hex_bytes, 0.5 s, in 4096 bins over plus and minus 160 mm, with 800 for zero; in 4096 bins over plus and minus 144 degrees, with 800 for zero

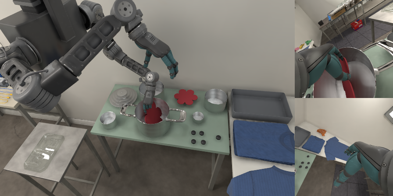R -1 423 563, 0 100 0, 88 0 -48, 96, tips 15 -12 123, 21 106 124, 4 106 125, -13 107 122. L -112 990 879, -9 100 2, 24 0 97, 35, tips 15 -13 124, 15 -80 125, 6 -45 63, -11 -43 55. Base. Camera 1171, -8 71 70, 99 11 0

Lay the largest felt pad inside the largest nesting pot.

8008008008008008000008008008008008008008008008008008008009947FDA7F800800800C9C800800800800800800800800800800800800800800800
